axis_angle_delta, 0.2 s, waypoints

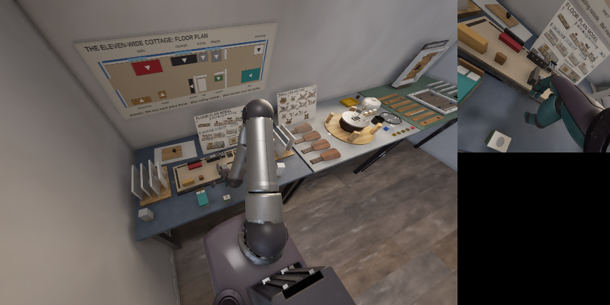R 445 -17 86, 1 0 -100, 100 -5 1, 40, tips 15 19 124, 23 74 125, 6 74 125, -10 40 66, -22 39 59. Base. Camera 13 126 944, 58 -22 -78, -36 -93 0

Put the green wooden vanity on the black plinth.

position: -6.4 1.8 -0.6; rotation: -0.07 0.59 -0.80 0.6; gripper: 4.0; thumb: 0.0 -0.1 0.0; index: 0.0 0.0 0.0; middle: 0.0 0.0 0.0; ring: 0.0 0.0 0.0; little: 0.0 0.0 0.0
base: 0.0 0.0 0.0
